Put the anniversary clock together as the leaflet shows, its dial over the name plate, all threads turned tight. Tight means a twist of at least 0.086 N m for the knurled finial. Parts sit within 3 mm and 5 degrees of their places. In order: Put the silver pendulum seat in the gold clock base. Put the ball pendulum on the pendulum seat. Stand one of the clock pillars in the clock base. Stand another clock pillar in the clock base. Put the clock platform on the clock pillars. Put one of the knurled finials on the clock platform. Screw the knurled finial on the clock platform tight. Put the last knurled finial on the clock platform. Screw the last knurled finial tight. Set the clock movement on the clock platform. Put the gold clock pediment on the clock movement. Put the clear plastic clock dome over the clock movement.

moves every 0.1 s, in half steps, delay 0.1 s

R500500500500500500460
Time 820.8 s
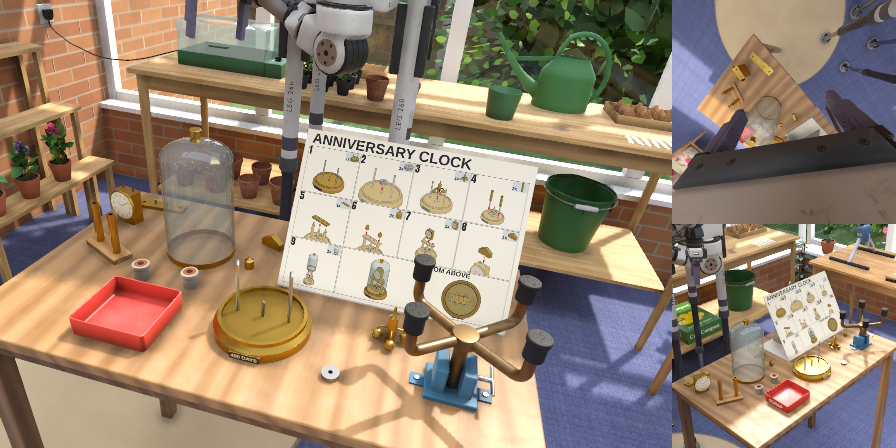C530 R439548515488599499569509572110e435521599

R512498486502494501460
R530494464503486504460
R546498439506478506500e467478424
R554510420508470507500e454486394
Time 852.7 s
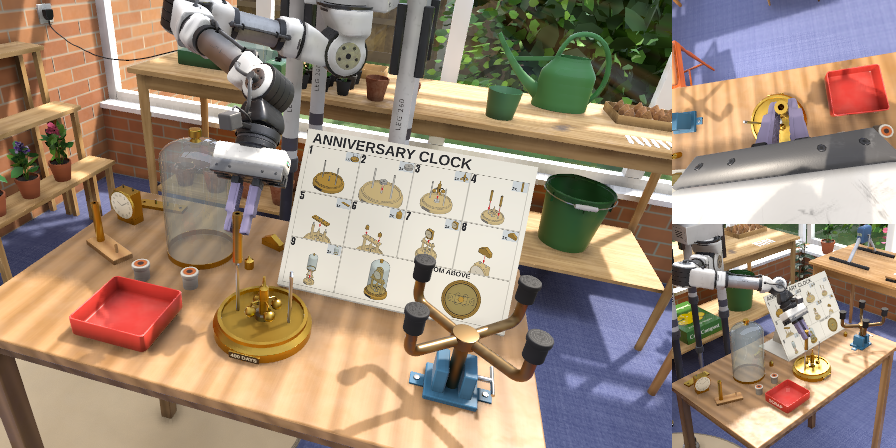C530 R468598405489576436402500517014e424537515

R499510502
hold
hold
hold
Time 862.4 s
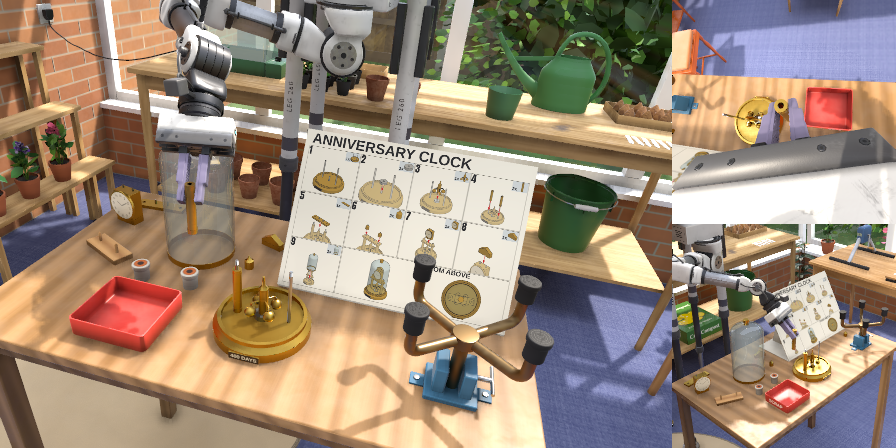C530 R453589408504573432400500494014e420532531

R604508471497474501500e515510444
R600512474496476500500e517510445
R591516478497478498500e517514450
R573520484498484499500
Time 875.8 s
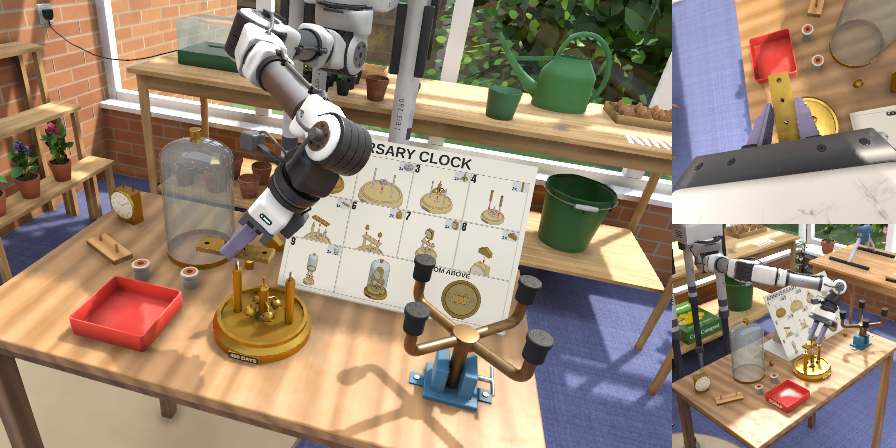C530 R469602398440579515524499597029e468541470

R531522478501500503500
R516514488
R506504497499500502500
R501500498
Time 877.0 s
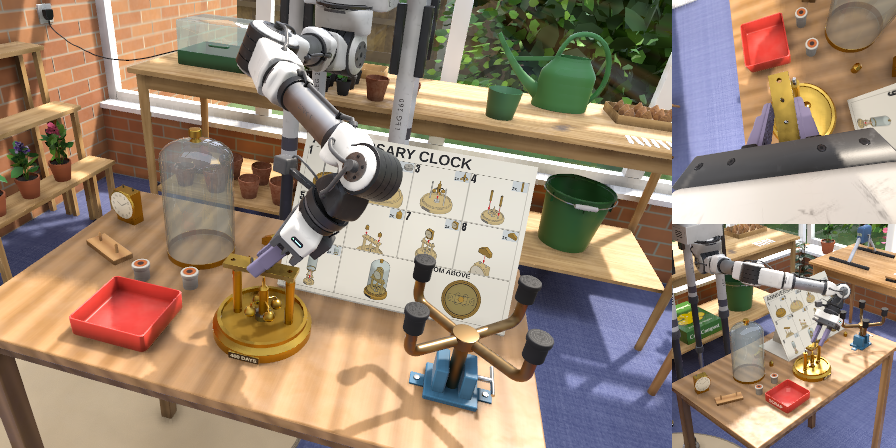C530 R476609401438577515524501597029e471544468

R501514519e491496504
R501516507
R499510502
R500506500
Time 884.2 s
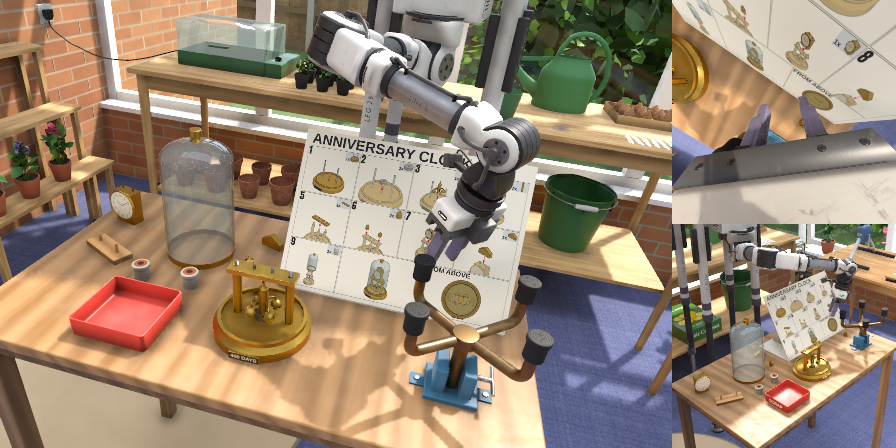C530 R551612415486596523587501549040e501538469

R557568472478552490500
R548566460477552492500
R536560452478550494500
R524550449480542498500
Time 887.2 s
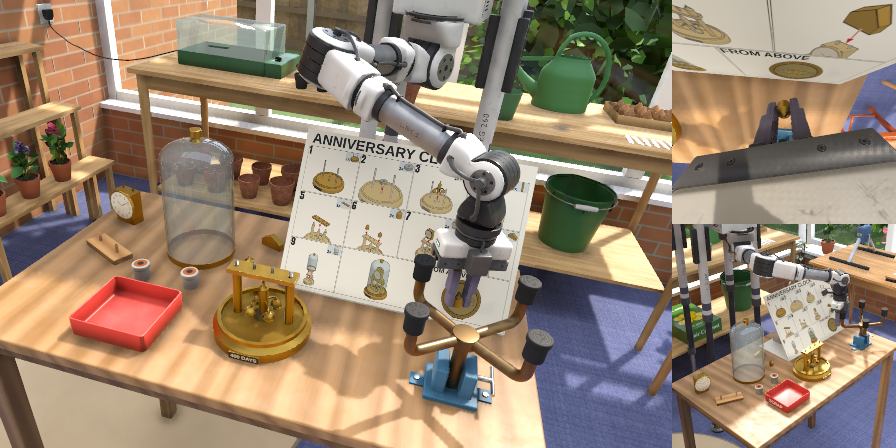C530 R558625411500600499599500510018e496544472

R409448536503438499500e441470572
R399460521503430499500e448484567
R393472506502426501500e458496559
R393482490502424501500e467506546
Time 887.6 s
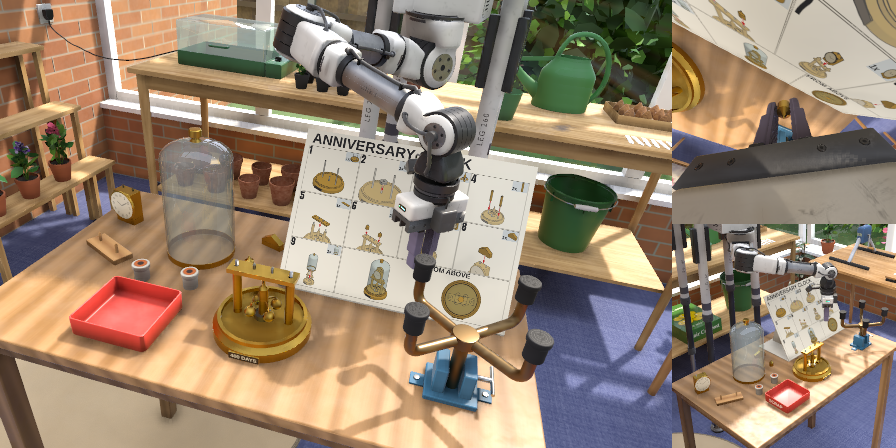C530 R539614418500600500586500552018e483538487

R393490478502424501500e477510533
R392494467502424501500
R396496460499426502500
R399494455499428502500
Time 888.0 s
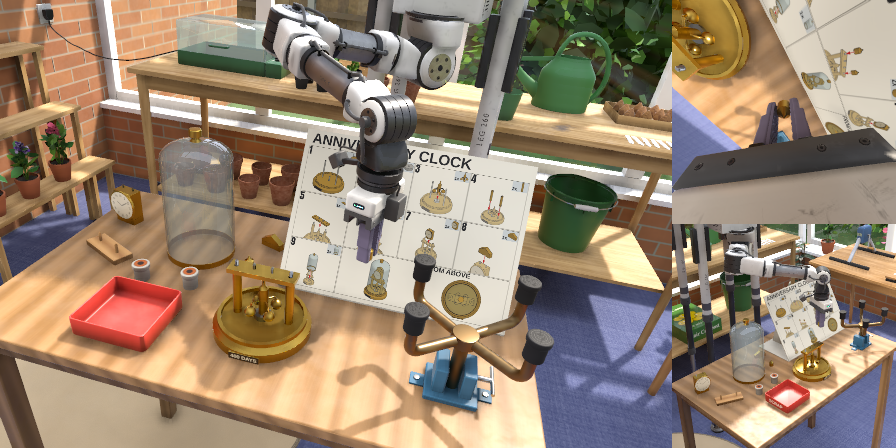C530 R517611415500600501546499589018e478540494

R405492453499430502500e504512489
R421488458500440500500e508506486
R436488466500452500500e509504484
R457492478499468502500
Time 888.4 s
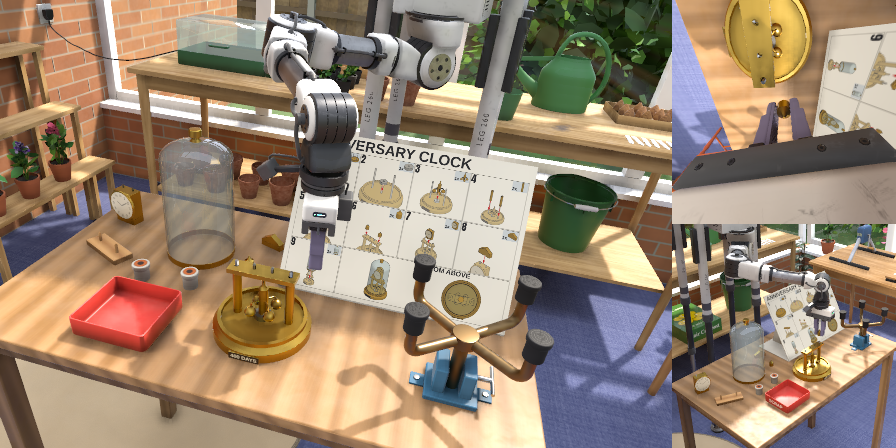C530 R497610406500600501499499600018e478543493

R477498487499480502500
R491502495
R497502498
hold
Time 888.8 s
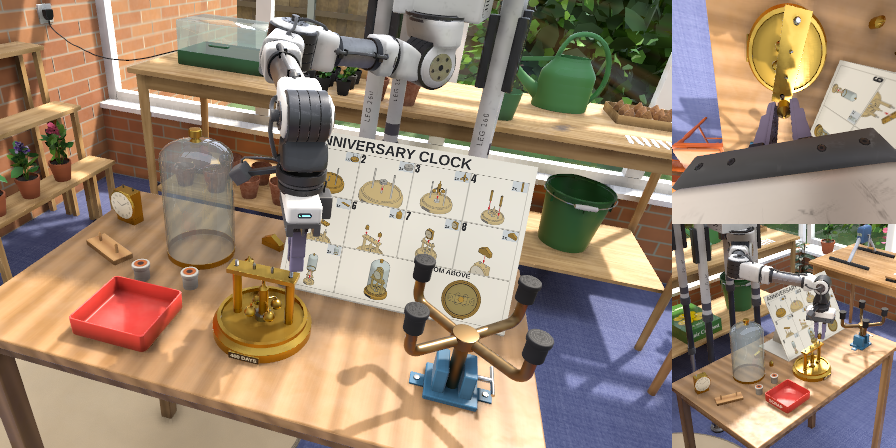C530 R491609402500600500482500598018e479544491

hold
hold
R494506499
R488514498
R490518497
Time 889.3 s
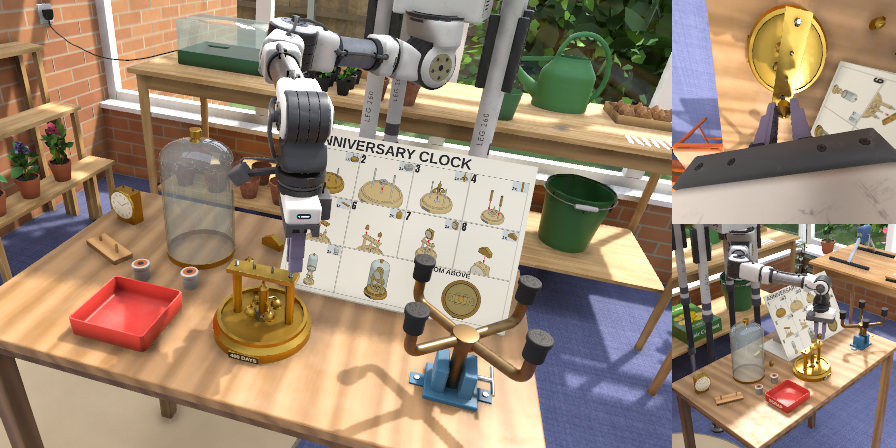C530 R490609402500600500483500598018e479545491

R497516498
R500512500
R500516500
hold
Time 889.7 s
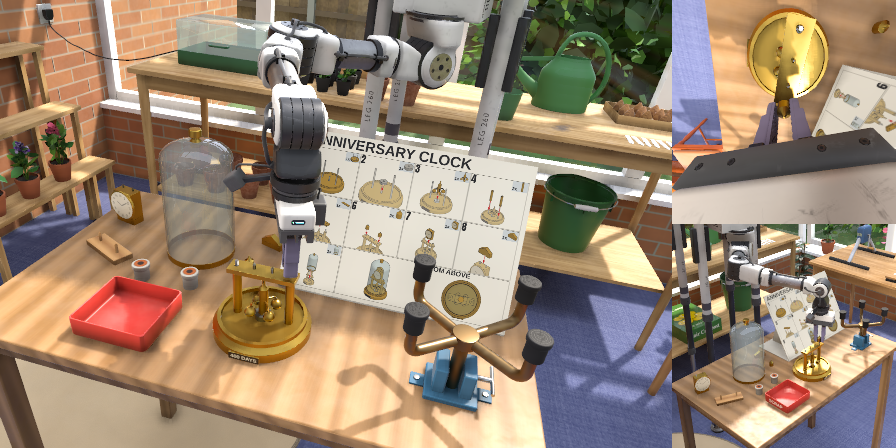C530 R489611402500600500483500598018e479546491

hold
R501506498
R501498498
R501502498
R501506498
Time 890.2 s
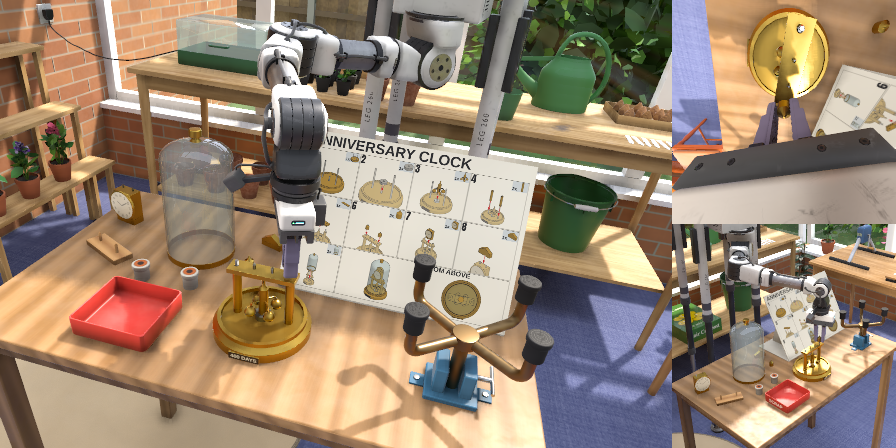C530 R489611402500600500483500598018e479546491

R501510498
R501514498
R501516498
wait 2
R501506498e502494497
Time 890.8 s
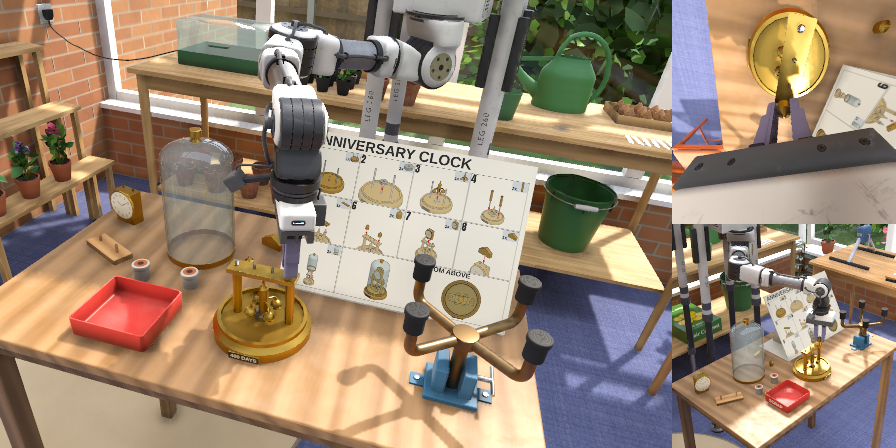C530 R489611402500600500483500599018e479547490

R500498500
R499498502
R499498506
R499504506
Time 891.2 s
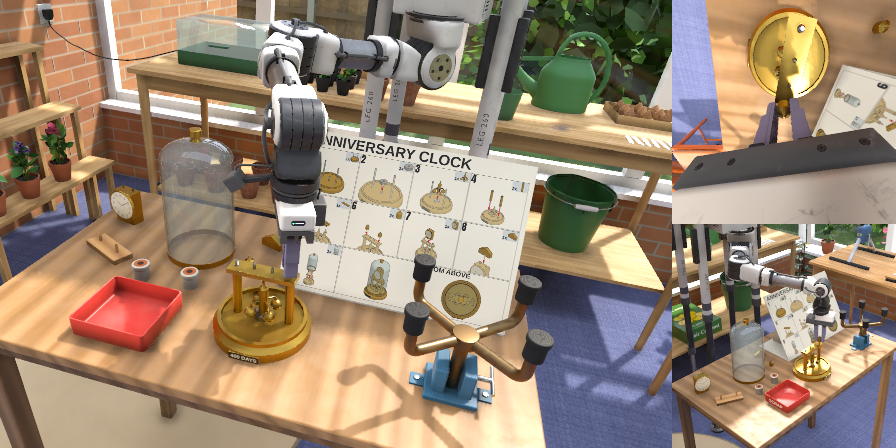C530 R489611402500600500483500598018e479546491

R501510503
R500512500
R500516500
hold
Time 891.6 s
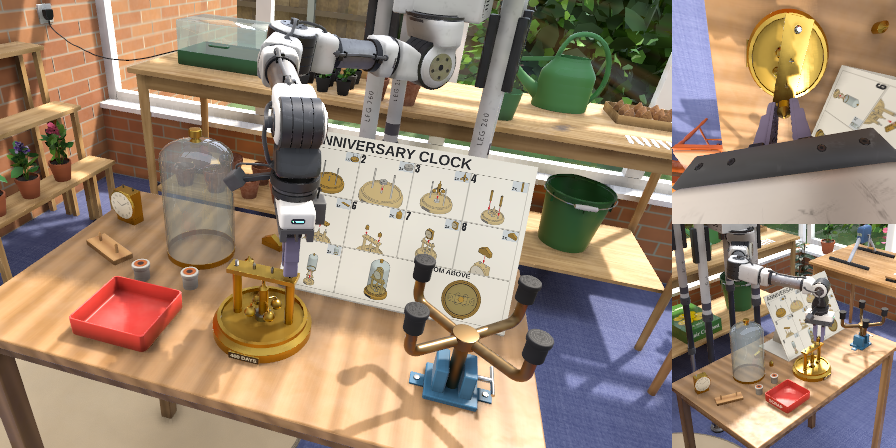C530 R489611402500600499483500598018e479546491

hold
R500508500
R500500500
R499498497
R497500496
R497504496
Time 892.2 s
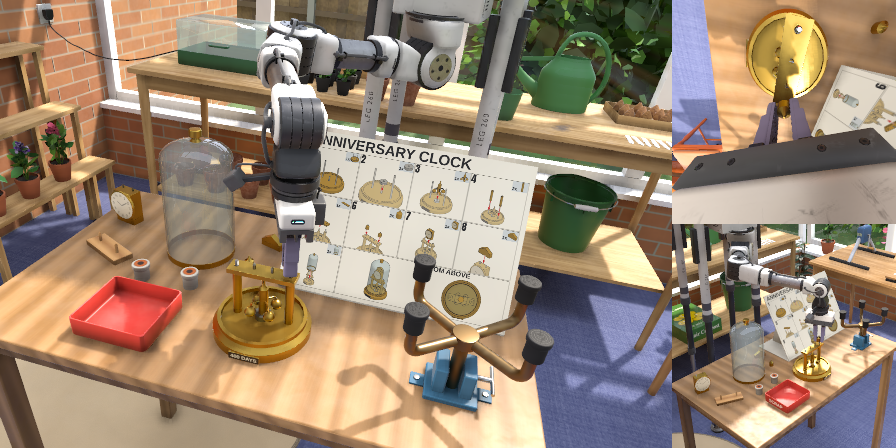C530 R488611402500600500483500598018e479546491

R498510499
R500512500
R500516500
hold
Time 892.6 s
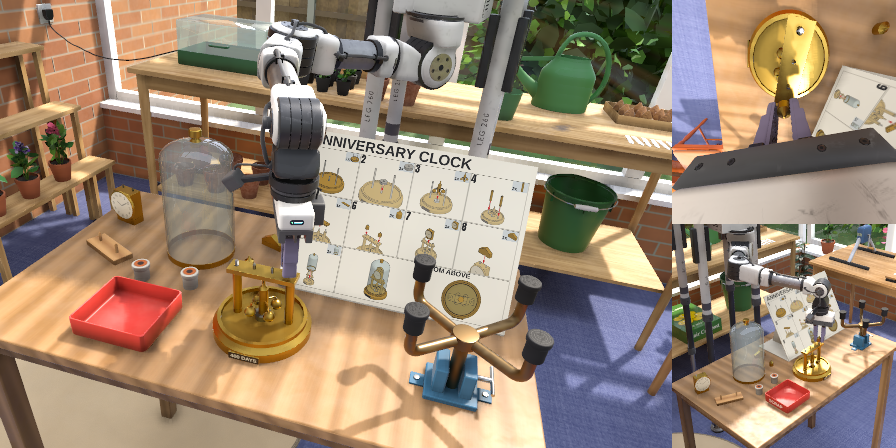C530 R488611402500600500483500598018e479546491

hold
R500506500
R500498500
R504498500
R506498501
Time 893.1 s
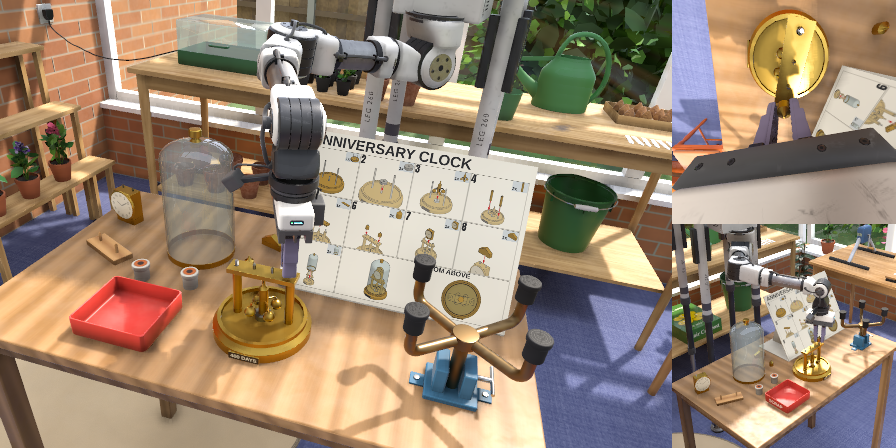C530 R488611402500600500483500598018e479546491

R506504501
R502510501e500500500
R500512500e501498498
R500508500
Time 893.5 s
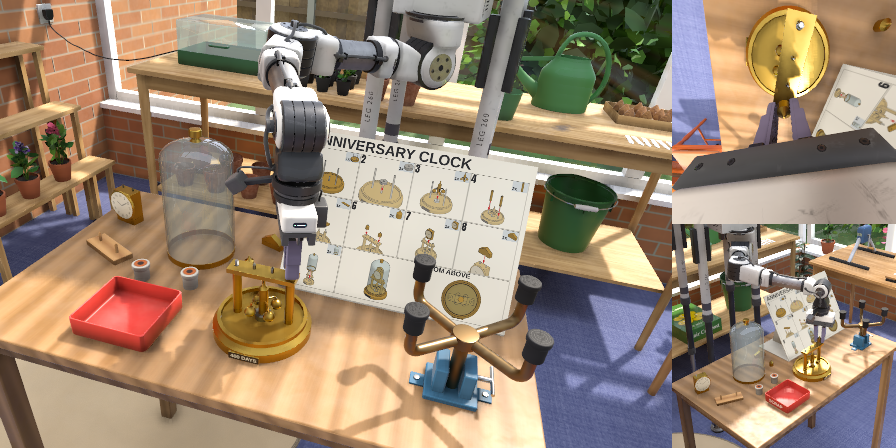C530 R489613402500600500483500598018e479547491

hold
hold
R500504500500544500504
R500504500500590500500e502498497
R500504500500610500500
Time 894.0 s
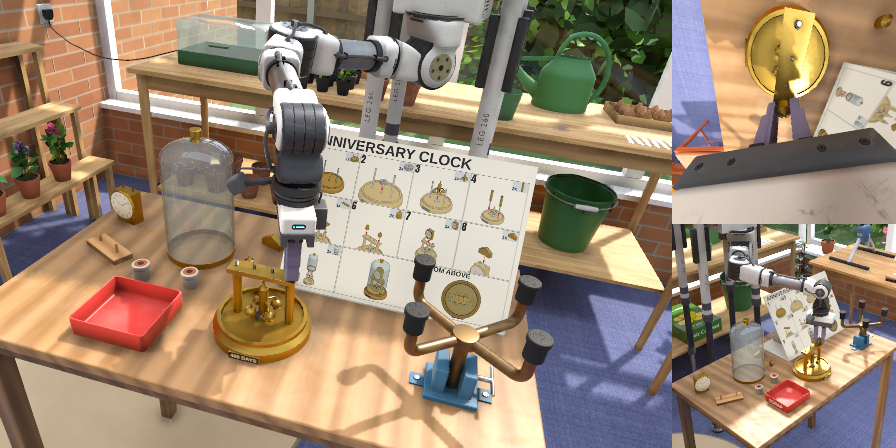C530 R489613402500600500494500600018e479546491

R498504499498612499500e501488503
R498504499497612501500
R498504499499612502500
R498504499499612502500e502494497
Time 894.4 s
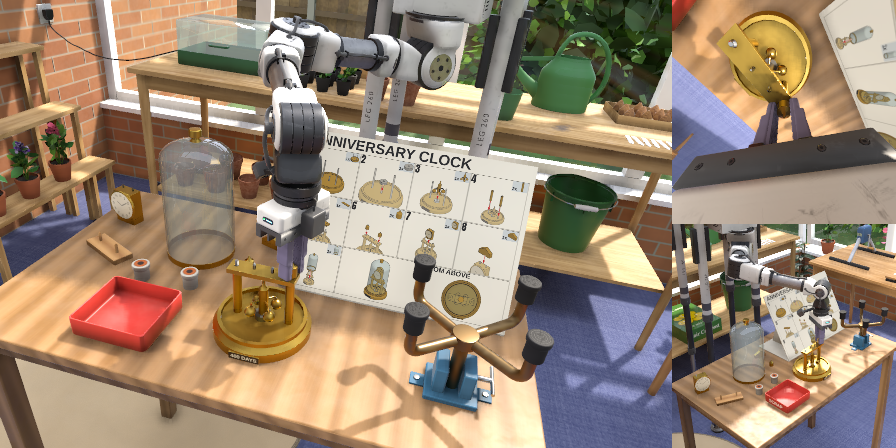C530 R489613402500600500567500574018e480545491

R498504499499614502500e503486499
R498504499499614502500
R498504499499612502500e503490499
R498504499499612502500
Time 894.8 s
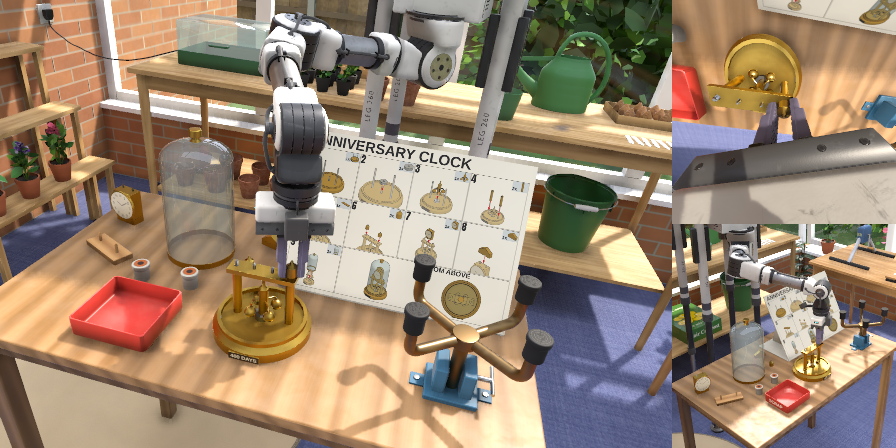C530 R489613402500600501600500503018e480543490

R498504499499612502500e504486497
R498504499499614502500
R498504499499614502500e503484502
R498504499499612502500
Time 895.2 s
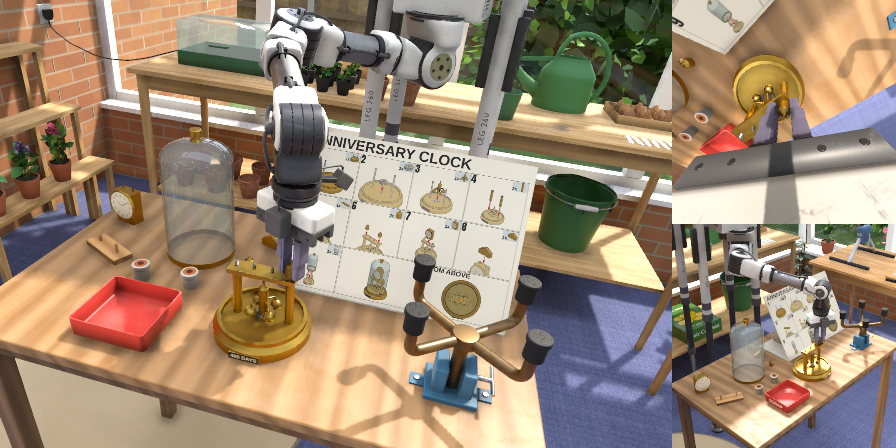C530 R489613402501600501571500429018e481541490

R497504501499612502500e504482500
R497504501499612502500
R497504501499612502500
R497502501499614502500e505484498
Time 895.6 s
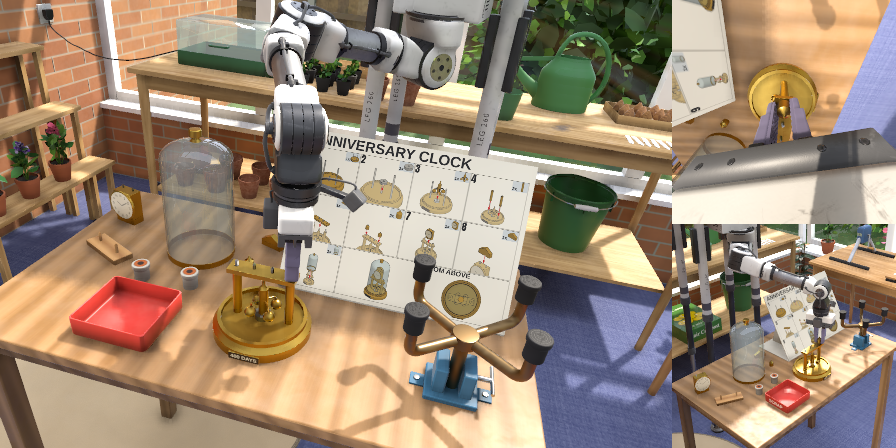C530 R490613402500600500498500400018e481537490

R497502501499614502500
R497502501499612502500e507482495
R497502501499604502500
R497502501499568502500
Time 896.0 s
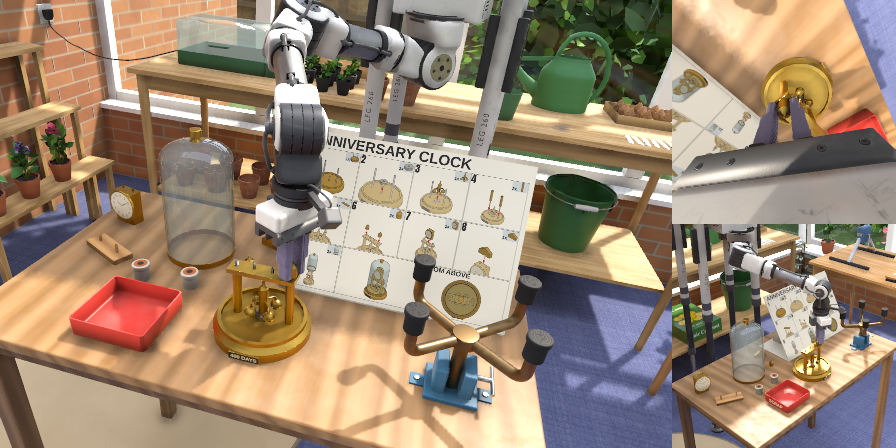C530 R489613402500600501426501432018e483534489

R497502501499528502500
hold
hold
R497502501499500502510
